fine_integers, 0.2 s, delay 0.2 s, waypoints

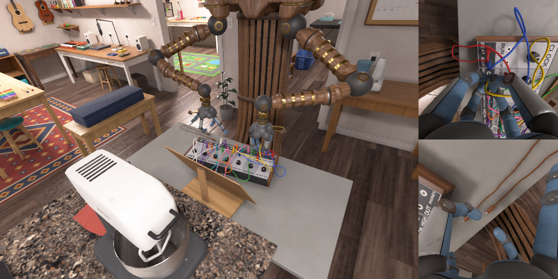R 397 -149 57, -1 0 -100, -100 3 1, 44, tips 0 -32 163, 146 0 158, 0 31 163, -146 0 157. L 476 272 105, -4 0 -100, 59 81 -3, 5, tips 0 9 178, 13 -1 179, 0 -15 179, -11 0 178. Base. Camera 1362 641 879, -62 -51 -59, -58 81 -9
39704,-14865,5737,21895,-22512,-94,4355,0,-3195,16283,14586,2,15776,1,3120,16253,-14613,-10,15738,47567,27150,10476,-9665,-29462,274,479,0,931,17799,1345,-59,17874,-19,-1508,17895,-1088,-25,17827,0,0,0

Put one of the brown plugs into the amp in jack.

39696,-14884,5693,21893,-22511,-90,4336,0,-3192,16326,14589,2,15789,1,3130,16246,-14631,-10,15715,47580,27081,9997,-9625,-29468,304,0,0,-1198,16380,-1863,3,15567,-7,1784,15596,1912,30,15532,5,35,1
